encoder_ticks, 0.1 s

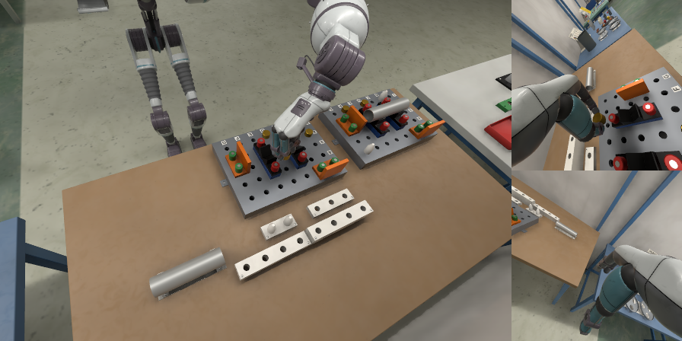R joints 93 89 -28 131 -94 86 -139, 542 -404 315, 0 0 -100, 100 0 0, 119, tips 21 -14 152, 30 130 154, 6 130 155. L joints 130 49 -95 83 113 -55 -45, 865 227 163, 16 3 -99, -35 94 -3, 10, tips 21 -37 153, 23 -79 155, 9 -55 79. Torso joints 350. Base. Camera 1169 -41 674, -45 27 -85, 38 92 9
3101,3061,1725,3536,974,3030,471,119,21,-14,152,30,130,154,6,130,155,3526,2610,966,2994,3339,1417,1539,10,21,-37,153,23,-79,155,9,-55,79,350,0,0,2048

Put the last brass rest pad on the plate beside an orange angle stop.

3097,3060,1730,3536,974,3031,471,119,21,-14,152,30,130,154,6,130,155,3547,2639,952,3084,3346,1420,1562,0,24,-53,148,26,-62,150,9,-55,80,351,0,0,2048
